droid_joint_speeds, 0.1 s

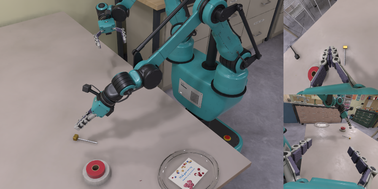R joints 48 22 142 71 115 88, 411 -273 959, 35 89 -29, 91 -39 -11, 116. L joints -3 38 122 24 52 136, 777 56 883, 60 -35 -72, -59 -80 -11, 0. Torso joints 18. Camera 1048 814 1669, -46 -62 -64, -80 60 0

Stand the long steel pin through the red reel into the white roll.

[0.00, 0.00, 0.00, 0.00, 0.00, 0.00, 0.00, -0.19, 0.16, -0.28, -0.41, 0.35, 0.26, 0.66, 0.000]
